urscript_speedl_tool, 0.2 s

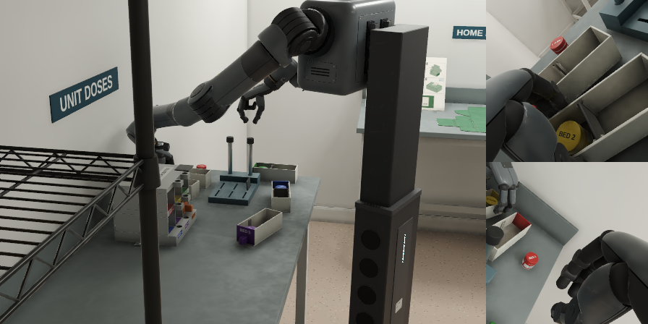R 27 567 2192, -8 100 0, -98 -8 20, 16, tips 17 30 123, 25 63 124, 6 63 124, -13 41 66. L -262 729 2010, -1 100 0, -38 -1 -93, 52, tips 17 -10 124, 26 -79 125, 6 -79 124, -13 -40 63. Base. Camera 771, 0 31 95, 100 0 0

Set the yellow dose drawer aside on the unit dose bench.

speedl(in_tool([0.000, 0.000, 0.000, 0.00, 0.00, 0.00]), a=5) # right
rq_move(212) # right
set_thumb([0.000, 0.000, 0.000]) # right
set_index([0.000, 0.000, 0.000]) # right
set_middle([0.000, 0.000, 0.000]) # right
set_ring([0.000, 0.000, 0.000]) # right
speedl(in_tool([0.002, 0.001, -0.069, -0.01, 0.02, 0.02]), a=5) # left
rq_move(155) # left
set_thumb([0.000, 0.000, 0.000]) # left
set_index([0.000, 0.000, 0.000]) # left
set_middle([0.000, 0.000, 0.000]) # left
set_ring([0.000, 0.000, -0.009]) # left
set_base([0.000, 0.000, 0.00])
